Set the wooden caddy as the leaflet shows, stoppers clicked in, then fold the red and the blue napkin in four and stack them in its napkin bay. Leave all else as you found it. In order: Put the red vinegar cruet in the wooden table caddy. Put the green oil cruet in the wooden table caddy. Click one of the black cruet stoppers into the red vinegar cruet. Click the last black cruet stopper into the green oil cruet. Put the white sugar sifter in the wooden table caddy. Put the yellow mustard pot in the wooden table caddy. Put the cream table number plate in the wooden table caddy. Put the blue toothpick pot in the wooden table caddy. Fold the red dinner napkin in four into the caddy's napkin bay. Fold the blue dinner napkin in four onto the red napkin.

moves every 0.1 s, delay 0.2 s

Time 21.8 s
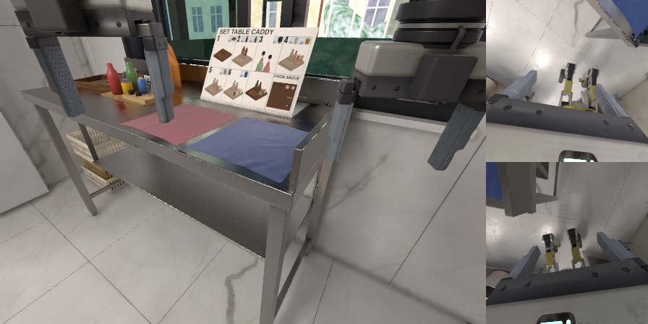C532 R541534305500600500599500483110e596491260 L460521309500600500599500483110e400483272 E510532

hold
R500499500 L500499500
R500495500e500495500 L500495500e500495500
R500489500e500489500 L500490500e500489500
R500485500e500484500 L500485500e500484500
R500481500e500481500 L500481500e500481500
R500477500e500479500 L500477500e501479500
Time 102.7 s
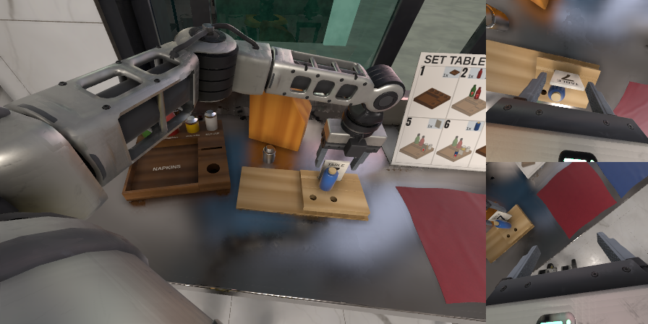C547 R593555264524590537584500446110e615511181 L555599338501600510599500489076e483531327 E532547

L500500500500500500478
hold
hold
hold
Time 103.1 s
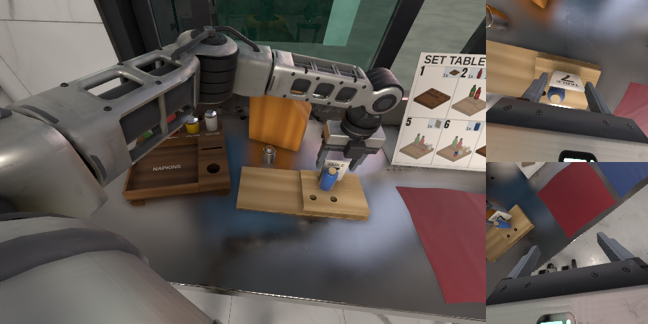C547 R593555264524590537584500446110e615511181 L555599338501600510599500489059e484531327 E532547

L499496500
L493480502500500500493
L485465505500499500504
L469473510500497501500
L456489515500495502500e461491513
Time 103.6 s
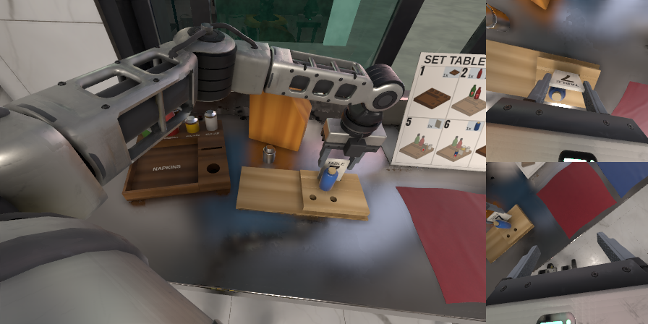C547 R593555264523590537584500446110e615511181 L554595338501600510599500489059e482530327 E532547

L449498518499495503500e456492511
L449499517499495503500
L449499516500495503500
L449498517500495503500
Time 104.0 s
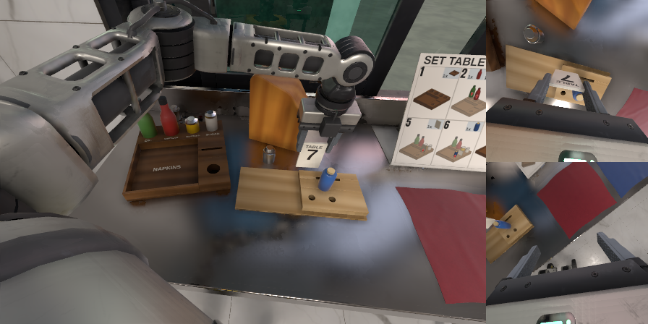C547 R593554264523590537584500446110e615511181 L534587345498600510600503495059e462523333 E532547

L449500517500496503500
L449500517500496503500
L449500517500495503500e459496495
L449499517500495502500
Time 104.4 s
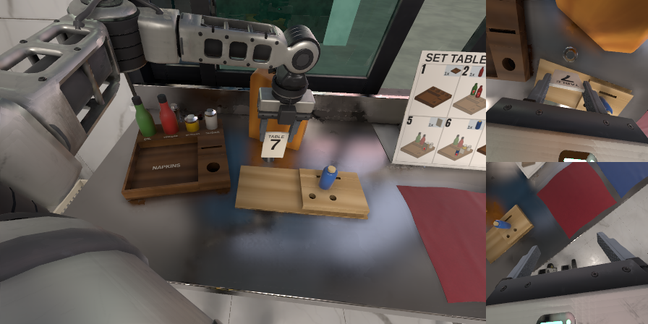C547 R593554264523590537584500447110e615510181 L515587351494599509600506501059e447523334 E532547

L450499517500495502500
L450500517499495503500
L452501516500496503500
L457503514500496502500
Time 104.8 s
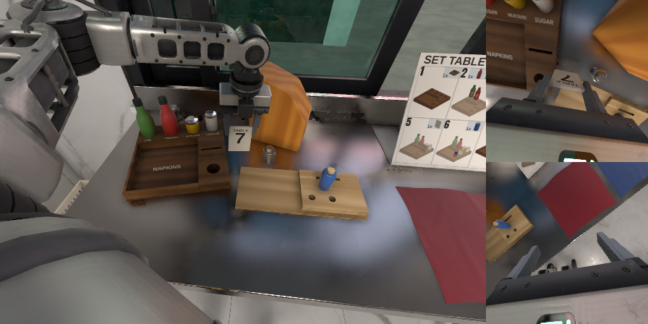C547 R593555264523590537584500446110e615511181 L490588360490599509599510510059e426524330 E532547

L473503508
L491501503500499501500
hold
hold
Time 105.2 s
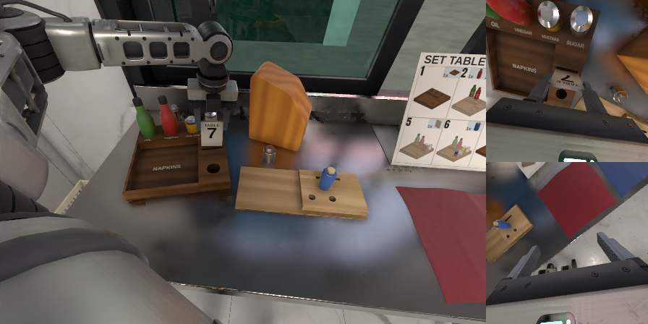C547 R593555264524590537584500446110e615511181 L475588364487599508598512514059e419525327 E532547

L501503501
L501506501
L501508500
L500507500
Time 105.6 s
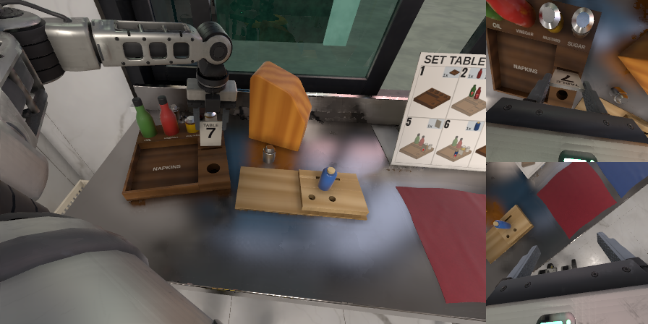C547 R593555264524590537584500446110e615511181 L475589365486599508598512514059e419525327 E532547

L500505500
Le501496500
hold
hold
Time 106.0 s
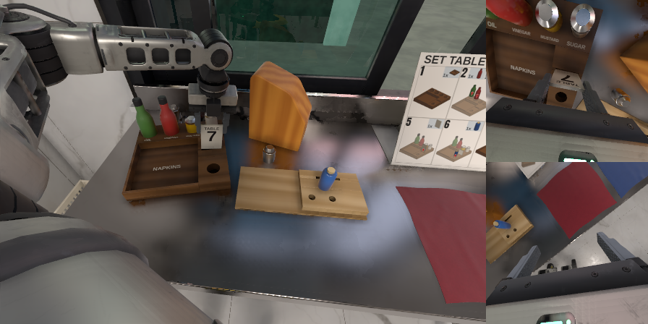C547 R593555264524590537584500446110e615511181 L475592365486599508598512514059e420525327 E532547

L500500500500500498500
L501500500501500496500
L499501500501500495500
L498502500501500494500
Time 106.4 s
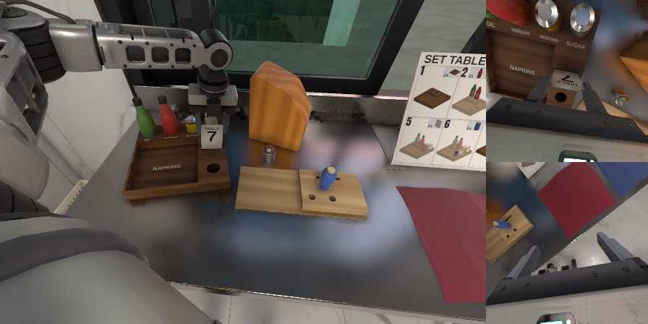C547 R593555264523590537584500446110e615511181 L475592365488599508598511514059e418525327 E532547

L498503500501500494500
L498505499501500494500
L499511499
L500515500
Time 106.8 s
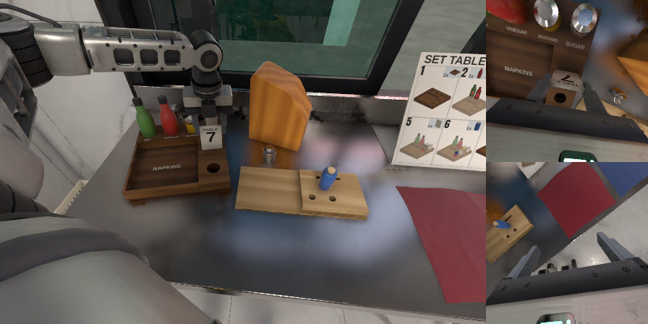C547 R593555264524590537584500446110e615511181 L474593365495599510599504515059e415526325 E532547

L500512500
L500506500
hold
hold
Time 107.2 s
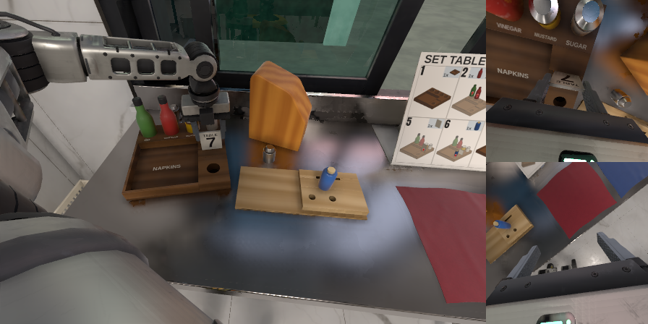C547 R593555264523590537584500446110e615511181 L474598364498599510599501514059e413527324 E532547

hold
L500500500500500500514
hold
hold
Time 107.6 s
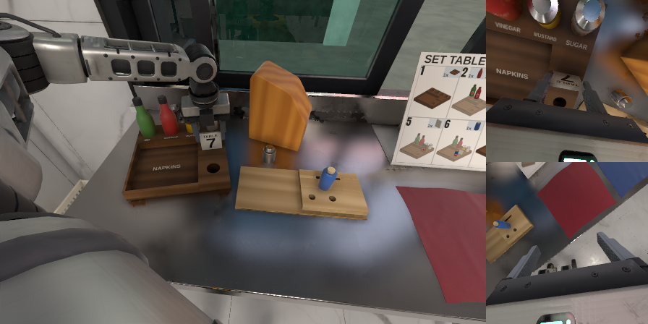C547 R593555264524590537584500446110e615511181 L474598364498599510599500514073e414527324 E532547

hold
L503489499
L508470497
L520466491500500500496
L536481484
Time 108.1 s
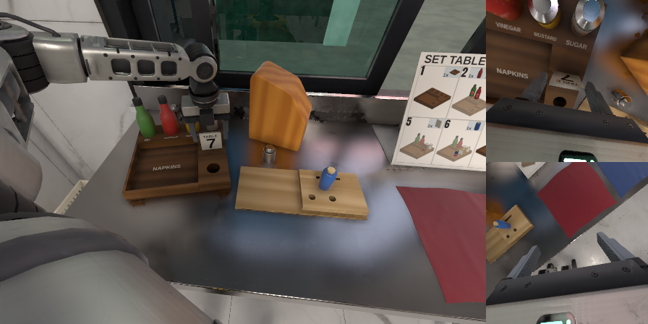C547 R593555264524590537584500446110e615511181 L475595364498599510599500515073e414526324 E532547

L546496481500500500497e532494515
L549502479
L549502479500500500497
L548503478
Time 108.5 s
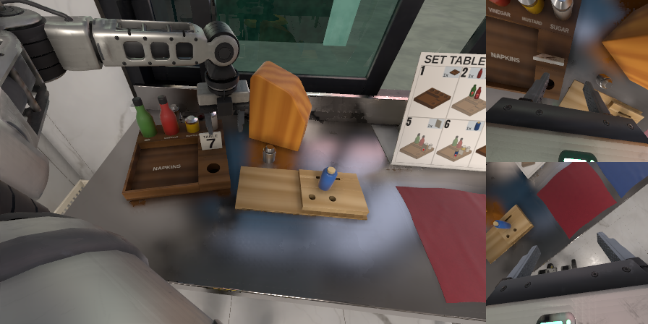C547 R593555264524590537584500446110e615511181 L490588357498599510599500515066e426524330 E532547

L548502479500500500496
L549502479e545500507
L549502479500500499497e545499503
L549503479e546499500
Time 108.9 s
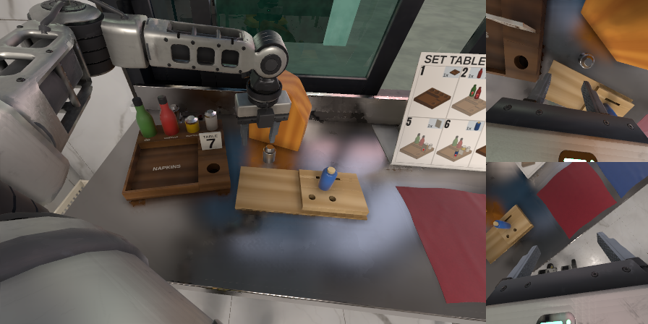C547 R593555264524590537584500446110e615510181 L512589348498599510599501515059e445524334 E532547

Re500501500 L548502479500500500497
L549500479
L548503479500500499497
L547505479
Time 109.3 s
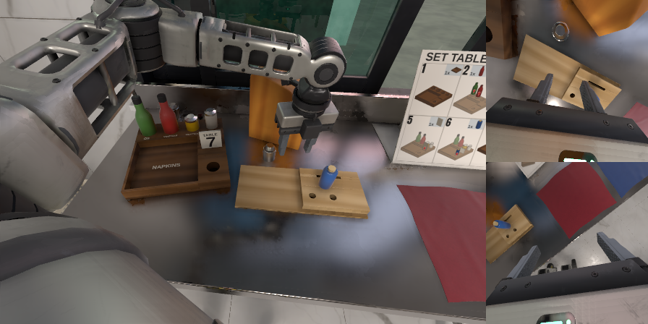C547 R593555264524590537584500446110e615510181 L533589339498599510599501515053e466523333 E532547

L536503485
L517501492
hold
hold
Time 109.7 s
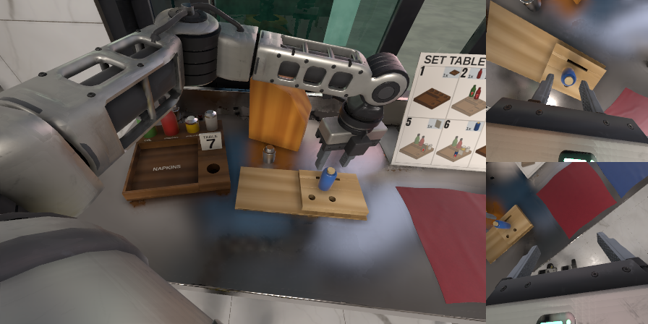C547 R593555264523590537584500446110e615511181 L550591331498599510599500515050e480526328 E532547

hold
hold
L498517501
L497531502
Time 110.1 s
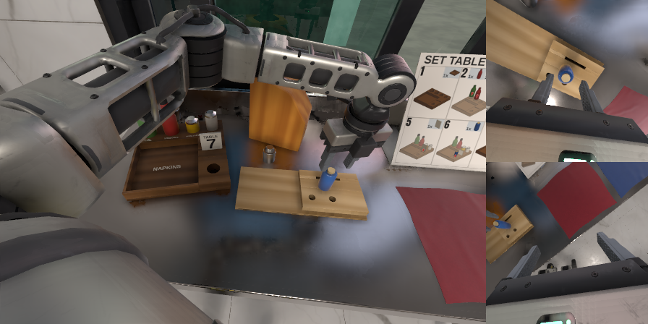C547 R593555264524590537584500446110e615511181 L550591331498599510599500515050e480526328 E532547

L498527502
L500513501
L500505500
hold
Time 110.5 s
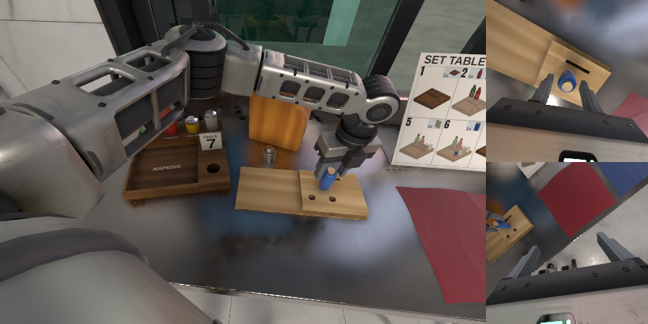C547 R593555264523590537584500446110e615511181 L549600331499599510599500515050e480531328 E532547

hold
L500500500500500500478
hold
hold
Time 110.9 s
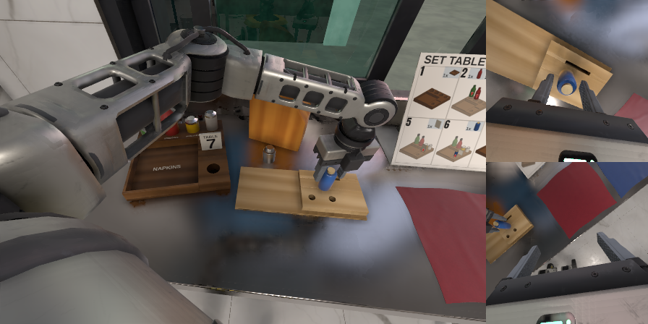C547 R593555264524590537584500446110e615511181 L549601331499599510599500515045e480532328 E532547

hold
L498497500
L491480501499500500494
L482464503
L467471506e466482511
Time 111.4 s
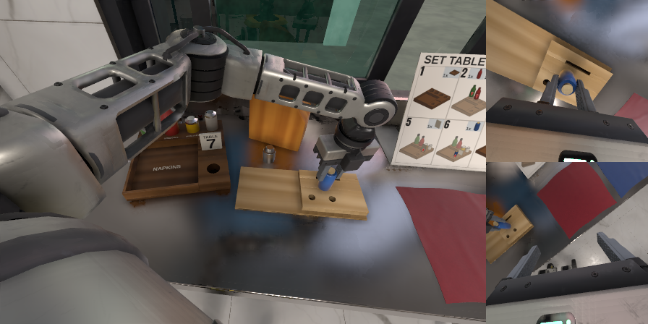C547 R593555264523590537584500446110e615511181 L549600331498600510599500515033e478530329 E532547

L453489508e455488511
L447500510
L446503509
L447502509
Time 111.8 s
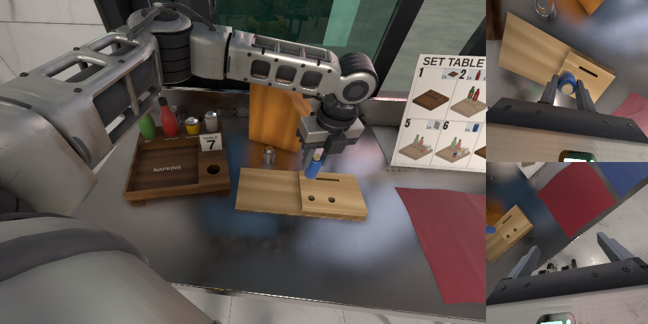C547 R593555264523590537584500446110e615511181 L533591334499600510599500515033e459525334 E532547

L446504509
L446504510e450499493
L447504510500500501500e449497489
L447503510
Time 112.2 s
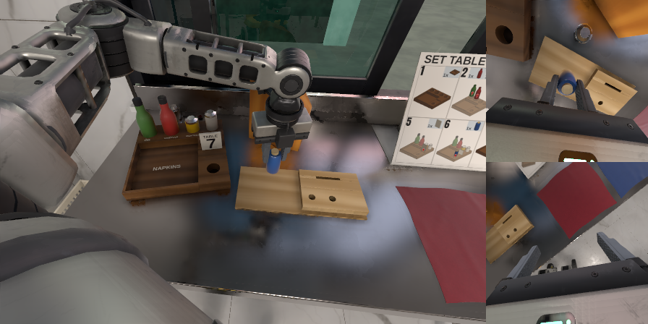C547 R593555264523590537584500447110e615511181 L509592338499600509599500515033e436525333 E532547

L447504509
L449505509
L454507508
L472505505
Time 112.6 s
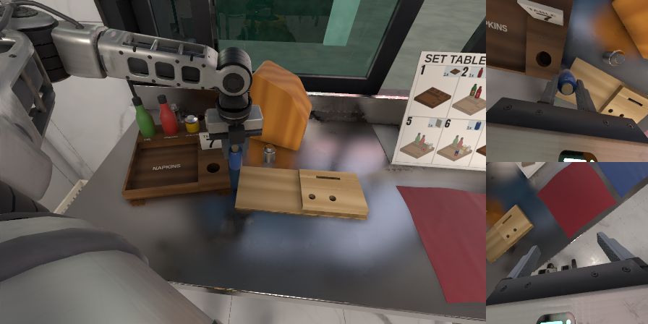C547 R593554264523590537584500446110e615511181 L486593343499600510599500515033e415526325 E532547

hold
hold
hold
L500503500
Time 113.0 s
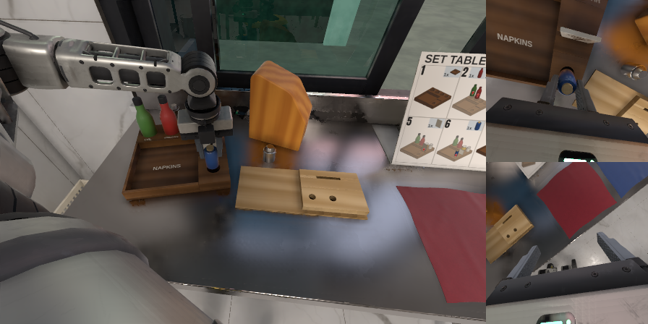C547 R593554264523590537584500446110e615511181 L476595344498600509599500515033e409527321 E532547

L500507501501500500500
L501510501
L501512500
L500516500
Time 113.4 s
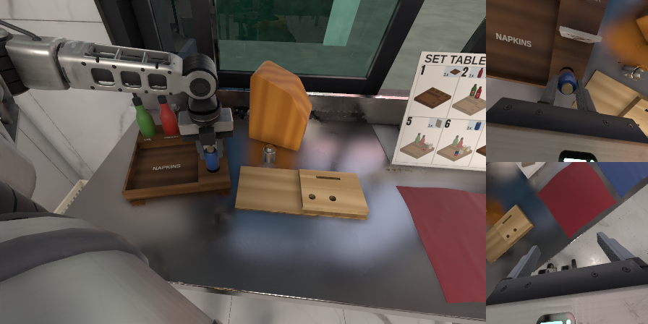C547 R593554264524590537584500446110e615511181 L477597345498599510599500515033e409527322 E532547

L500518500
L500512500
L500505500
L500501500
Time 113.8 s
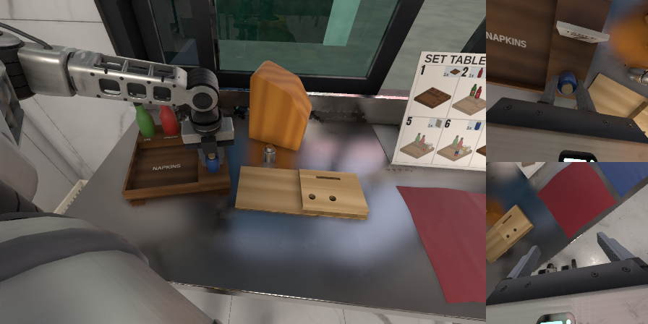C547 R593554264524590537584500446110e615511181 L477604345498599510599500515033e410529322 E532547

hold
hold
L500500500500500500514
hold
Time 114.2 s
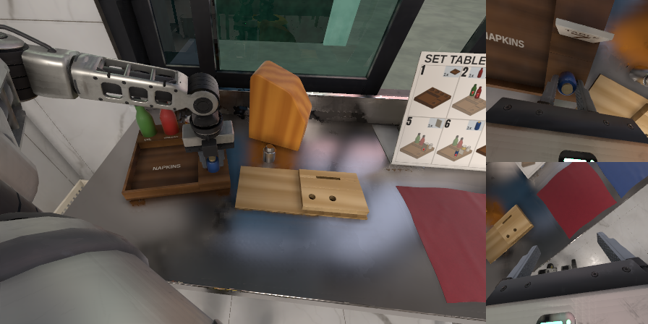C547 R593554264524590537584500446110e615511181 L477604345498599510599500515033e410529322 E532547

hold
hold
L500488500e498492500
L500467499
L501451498
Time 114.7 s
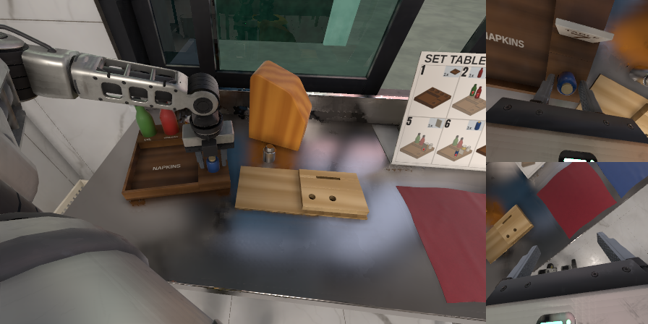C547 R593554264524590537584500446110e615510181 L477604345498599510599500515047e410528322 E532547

L502447496
L504452494501503500500
L505462493503507499500
L506471493505511499500
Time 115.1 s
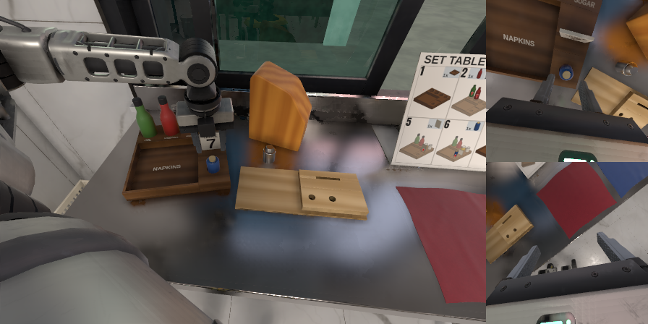C547 R593555264523590537584500446110e615511181 L477584344499599511599500514047e408523321 E532547

L506477494507514499500
L506480494508516499500
L507481493508517498500
L508482491508517498500
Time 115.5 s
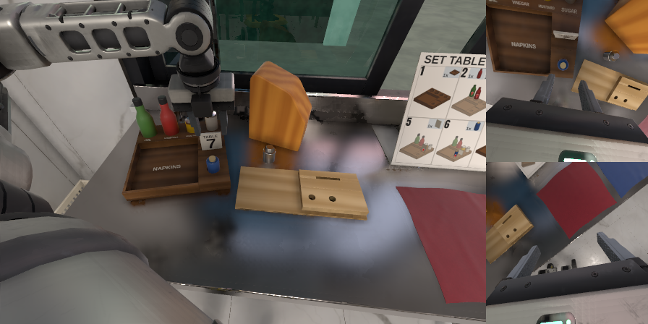C547 R593555264523590537584500446110e615511181 L480571341503598519600498496047e407521319 E532547

L509483490508516498500
L510482490508516498500
L509482489508516499500
L509483488507516499500e497492497
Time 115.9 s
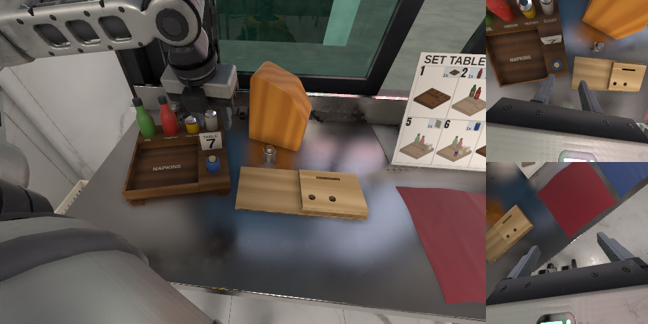C547 R593555264523590537584500446110e615511181 L483563337512595530596497471047e405520318 E532547

L509483489507516499500e497492497
L507487492506512499500e497496498
L504494496503506499500e499499499
Le500501500
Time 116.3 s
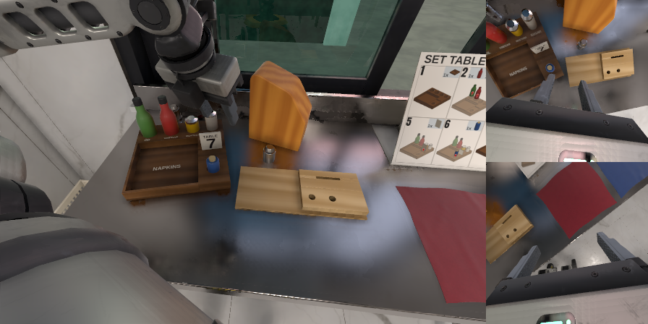C547 R593555264524590537584500446110e615511181 L487556332521591536586500449047e404517317 E532547

hold
hold
hold
B498500497
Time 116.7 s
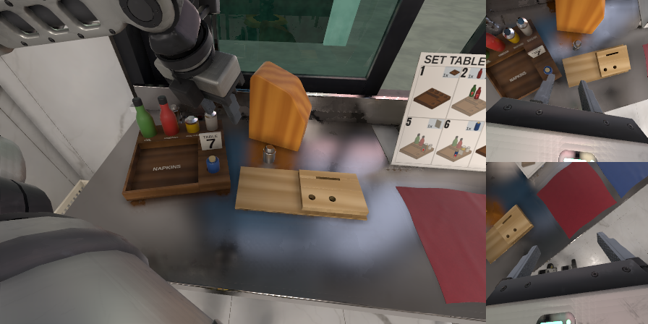C547 R593555264524590537584500446110e615511181 L488555331523590537585500447047e404518317 E532547

B490500486
B480501471
L500499497 B470501457
R500499497 B462502446
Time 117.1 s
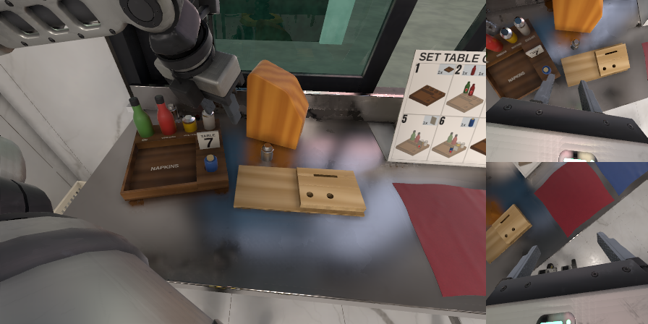C547 R593555264523590536584500446110e615511181 L488555331523590537585500447047e404518317 E532547

B456502437
L500500500 B452503430
B450503428
L500500500 B450503429
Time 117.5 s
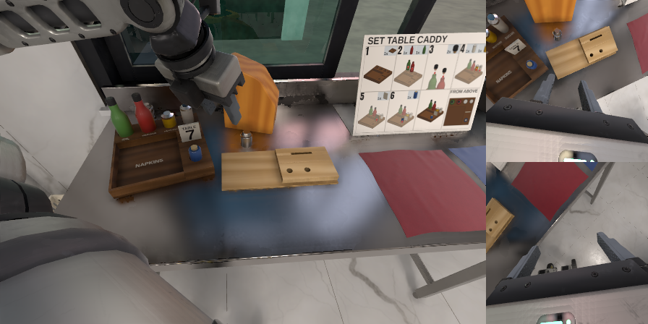C547 R593555264523590537584500446110e615511181 L488555331523590537585500447047e404518317 E532547

B454503433
B459503441
B466502451
B475501464
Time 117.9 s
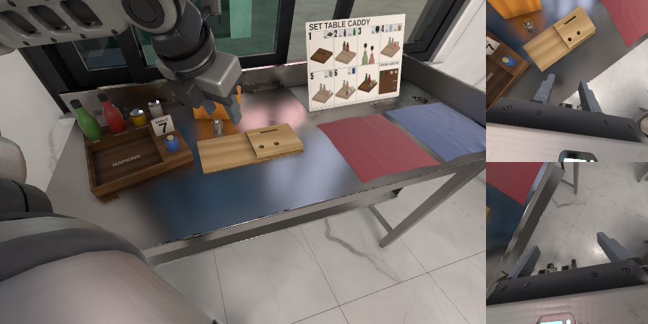C547 R593555264523590537585500447110e615511181 L488555331523590537585501447047e405518318 E532547

L500500501 B486500478
R500501502 B497500491
R500501503 L499501502 B508500489
B519500476
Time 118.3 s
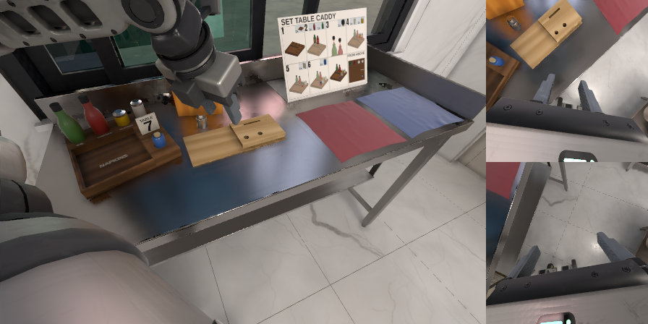C547 R593555264524590537584500446110e615511182 L488555331523590537585501447047e405518318 E532547

B530499459
R502501500 L503500500 B539498446
L503501501 B546497437
B549497431
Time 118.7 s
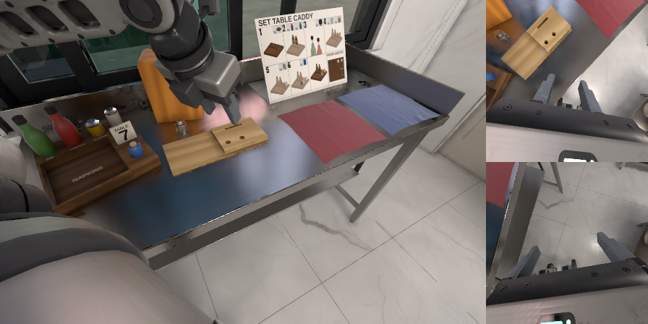C547 R593555264524590537584500446110e615511181 L488555331523590537585500447047e405518317 E532547

B550497429
B549497431
R500500499 B545497438
B537498447
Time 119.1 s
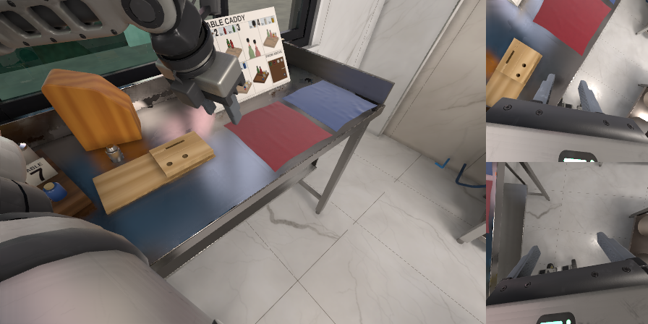C547 R593555264523590537584500446110e615511181 L488555331523590537585500447047e405518317 E532547

B528498460
R499499499 L498499498 B517499475
B507500492
R498499500 L498499499 B502500505
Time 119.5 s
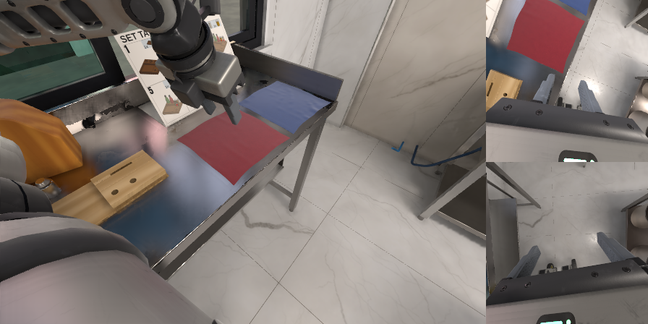C547 R593555264523590537585500447110e614511181 L488555331522590537585501447047e404518317 E532547

R498499500 B502500516
B505500526
L500500501 B509501535
B512501544
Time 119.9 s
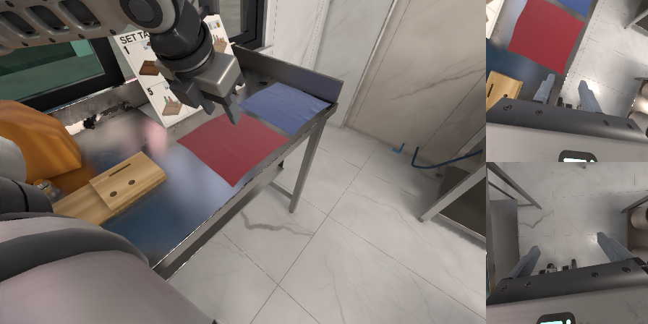C547 R593555264523590537584500446110e615511181 L488555331523590537585500447047e404518317 E532547

R499500501 B514501552
B515500560
R500500501 B516501566
L499500500 B517501572
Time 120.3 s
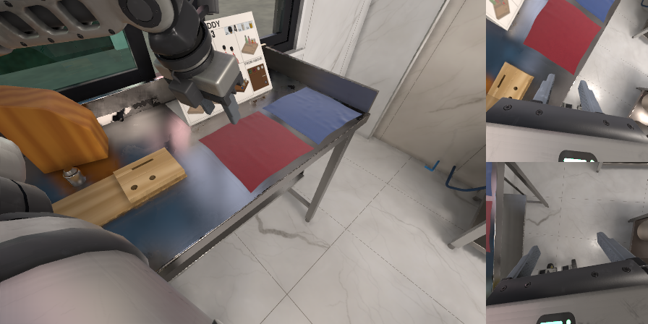C547 R593555264523590537584500446110e615511181 L488555331523590537585500447047e404518317 E532547

B519501576
B520501579
B520502580
B519502580
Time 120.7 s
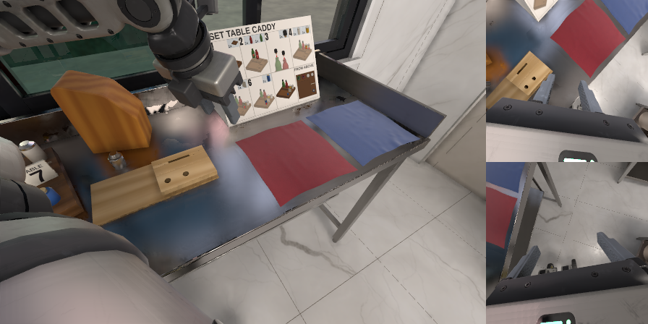C547 R593555265523590537584500446110e615511182 L487555331523590537585500447047e404518317 E532547

B519501579
R499500500 B518501577
B518501573
B517501568
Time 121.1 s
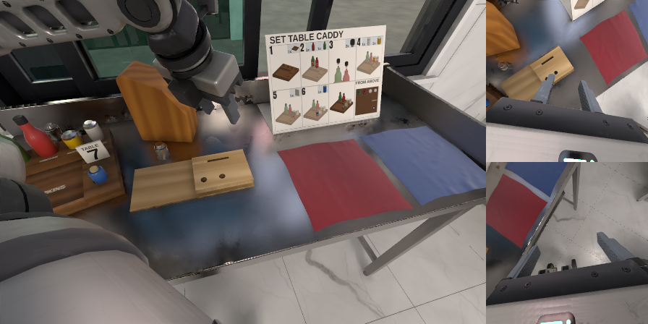C547 R593555265523590536584500446110e615511182 L487555331523590537585500447047e404518317 E532547

B515501561
B513501554
L500500499 B511501547
R500500499 B509500538
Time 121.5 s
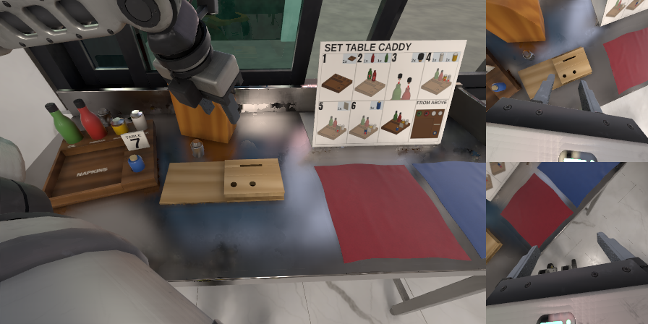C547 R593555265523590536584500446110e615510182 L487555331523590537585500447047e404518317 E532547

R501500499 B507500528
L501500499 B505500518
B502500509
R500500499 L501500500
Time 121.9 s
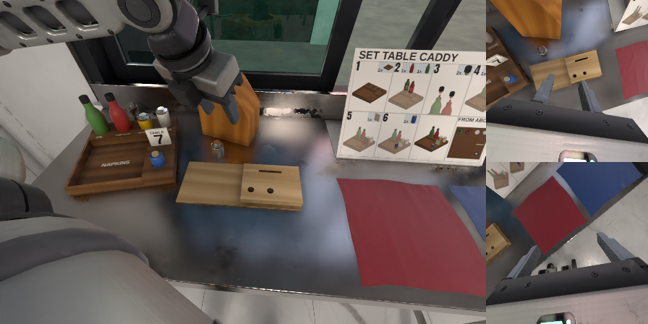C547 R593555265523590537584500446110e615511181 L487555331523590537585500447047e404518317 E532547

hold
hold
hold
E499501
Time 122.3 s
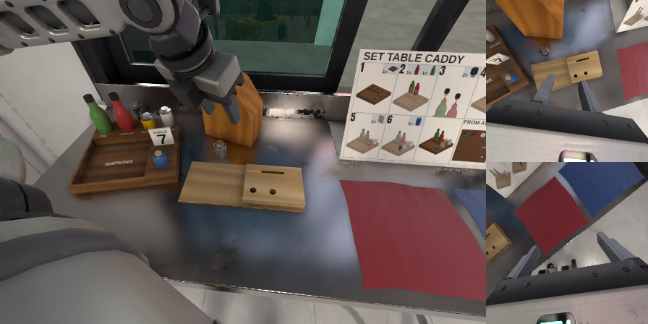C547 R593555264523590537584500446110e615511181 L488555331523590537585500447047e404518317 E532547

E486501
E458502
E426504
E403505
